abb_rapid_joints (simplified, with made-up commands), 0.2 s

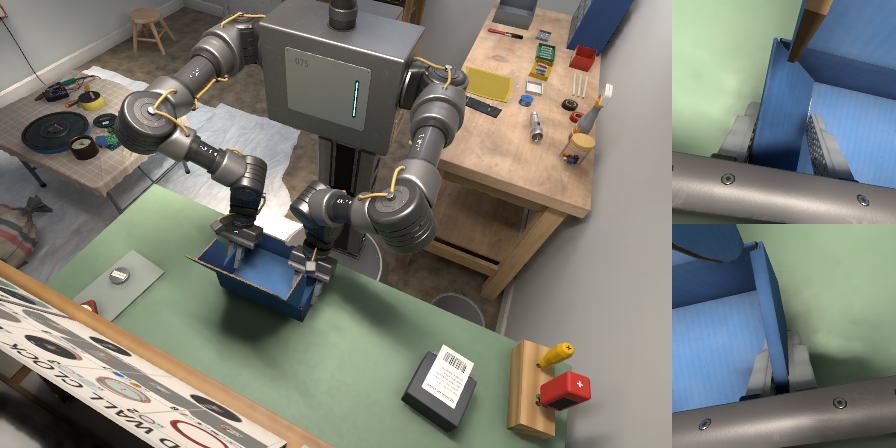R joints 92 3 -128 118 -69 -42 26, 473 -111 35, 49 -2 -87, 0 -100 3, 9. L joints 90 8 -123 117 -71 -43 20, 486 108 43, 50 0 -86, 0 -100 0, 45. Torso joints 767. Base. Camera 879 313 922, -58 -20 -79, -39 92 5
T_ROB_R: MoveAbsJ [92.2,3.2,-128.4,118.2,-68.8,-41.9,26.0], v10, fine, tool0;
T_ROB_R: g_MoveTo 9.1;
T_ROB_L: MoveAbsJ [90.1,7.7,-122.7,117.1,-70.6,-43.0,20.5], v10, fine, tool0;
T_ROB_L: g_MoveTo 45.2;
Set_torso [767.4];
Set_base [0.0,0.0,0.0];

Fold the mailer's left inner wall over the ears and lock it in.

T_ROB_R: MoveAbsJ [92.1,2.2,-128.8,117.9,-70.0,-41.9,27.2], v20, fine, tool0;
T_ROB_R: g_MoveTo 6.4;
T_ROB_L: MoveAbsJ [90.0,7.6,-123.2,117.0,-71.5,-42.7,21.3], v40, fine, tool0;
T_ROB_L: g_MoveTo 24.1;
